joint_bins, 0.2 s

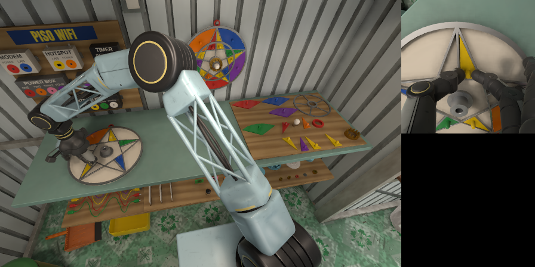R joints -25 49 41 85 -35 59 22, 552 585 34, 1 0 -100, 61 79 1, 10, tips 0 -17 176, 30 99 175, 0 16 178, -30 99 175. Torso joints 334. Base. Camera 17 189 723, 65 -13 -75, -19 -98 0

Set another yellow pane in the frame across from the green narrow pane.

128 127 128 127 129 129 128 35 128 122 128 128 135 124 128 134 129 128 135 124 128 128 128 128
